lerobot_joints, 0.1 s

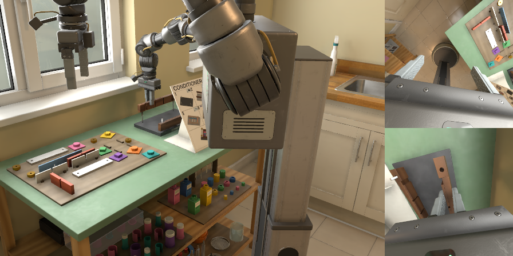R joints 91 74 -128 50 -60 23 -159, 354 -780 115, 0 0 -100, 77 -64 0, 17. L joints 150 -3 -135 104 -29 49 -161, 456 35 452, 0 0 -100, 0 -100 0, 110. Torso joints 870. Base. Camera 195 936 693, -3 -92 -38, -100 2 2
{"right_j1.pos": 91.0, "right_j2.pos": 74.4, "right_j3.pos": -127.8, "right_j4.pos": 49.9, "right_j5.pos": -60.4, "right_j6.pos": 23.1, "right_j7.pos": -158.9, "right_grip.pos": 16, "left_j1.pos": 150.2, "left_j2.pos": -2.9, "left_j3.pos": -134.5, "left_j4.pos": 103.9, "left_j5.pos": -29.3, "left_j6.pos": 48.6, "left_j7.pos": -160.5, "left_grip.pos": 100, "t1.pos": 870.4, "forward.pos": 0.0, "left.pos": 0.0, "turn_left.pos": 0.0}

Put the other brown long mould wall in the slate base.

{"right_j1.pos": 90.0, "right_j2.pos": 74.2, "right_j3.pos": -127.7, "right_j4.pos": 49.8, "right_j5.pos": -59.6, "right_j6.pos": 23.2, "right_j7.pos": -158.5, "right_grip.pos": 0, "left_j1.pos": 150.2, "left_j2.pos": -2.9, "left_j3.pos": -134.5, "left_j4.pos": 104.0, "left_j5.pos": -29.3, "left_j6.pos": 48.6, "left_j7.pos": -160.5, "left_grip.pos": 100, "t1.pos": 870.5, "forward.pos": 0.0, "left.pos": 0.0, "turn_left.pos": 0.0}
